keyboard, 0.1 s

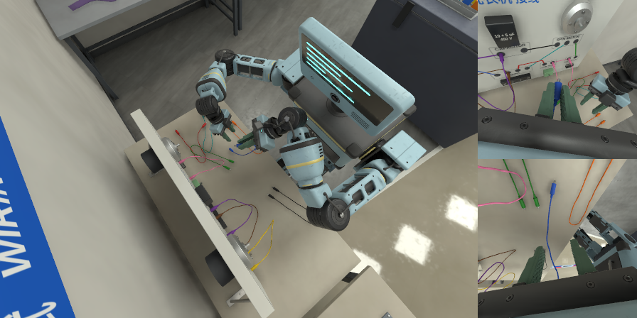R -48 913 492, 41 90 -16, 36 0 93, 44. L 4 706 342, -74 67 -8, -11 0 99, 12. Base. Camera 1133, -1 93 37, 100 1 0

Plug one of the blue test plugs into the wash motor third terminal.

R> f4 s10 k1 e3 l3 L> d1 r22 s8 x12
